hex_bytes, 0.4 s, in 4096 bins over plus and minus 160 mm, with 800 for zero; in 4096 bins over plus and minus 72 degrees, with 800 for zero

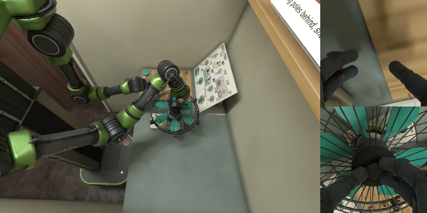R 87 645 394, -6 100 2, -95 -6 31, 14, tips 0 -16 144, 12 15 146, -12 14 147. L -26 817 565, 34 94 0, 38 -14 91, 40, tips 0 29 146, 12 -28 147, -12 -28 146. Base. Camera 877, 0 86 51, 100 0 0

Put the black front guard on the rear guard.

8087FD831800800800FFF800800800800800800800800800800800800800800800B0C800800800800800800800800800800800800
